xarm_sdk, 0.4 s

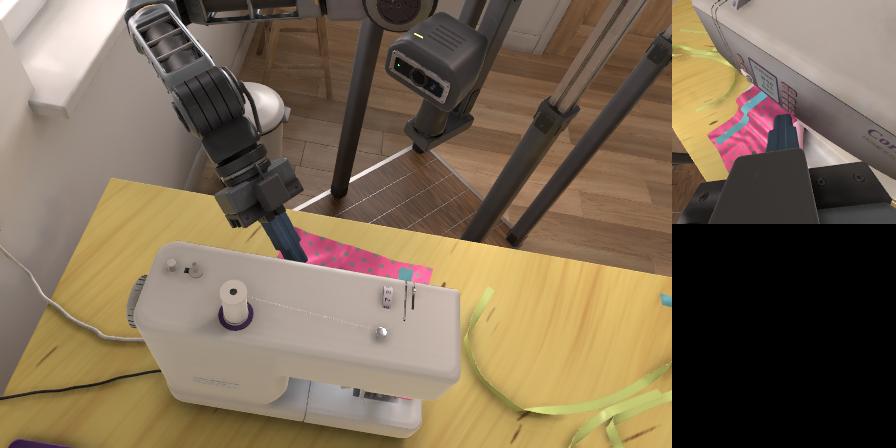R 680 252 999, -7 77 -64, 100 10 0, 0. Camera 894 507 1582, -41 -38 -83, -79 60 12
arm.set_servo_cartesian([680.0, 251.8, 999.1, 179.9, -50.4, 95.7])
arm.set_gripper_position(0)

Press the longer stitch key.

arm.set_servo_cartesian([683.8, 263.9, 996.0, 179.9, -50.5, 95.7])
arm.set_gripper_position(3)
